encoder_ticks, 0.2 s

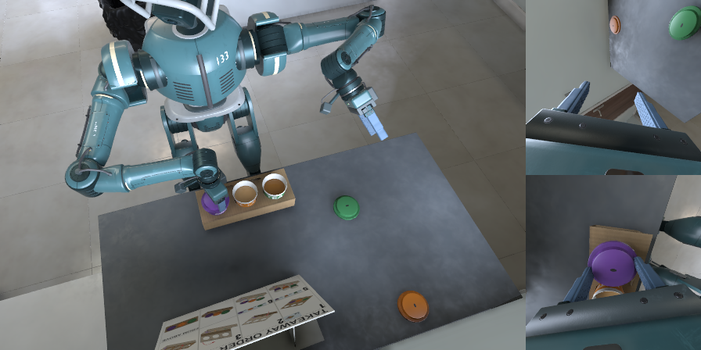R joints 78 27 -86 112 -100 93 -26, 377 -60 109, 0 -1 -100, -94 -34 0, 73. L joints 142 87 -121 136 -126 86 -47, 431 399 336, 74 36 -57, -66 23 -72, 81. Torso joints 388. Base. Camera 873 -51 1080, -47 14 -87, 29 96 0
2938,2361,1069,3324,909,3105,1754,73,3663,3036,670,3598,613,3027,1508,81,388,0,0,2048

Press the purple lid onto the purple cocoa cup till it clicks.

2928,2359,1058,3314,897,3096,1750,72,3652,3029,665,3585,616,3012,1510,81,386,0,0,2048
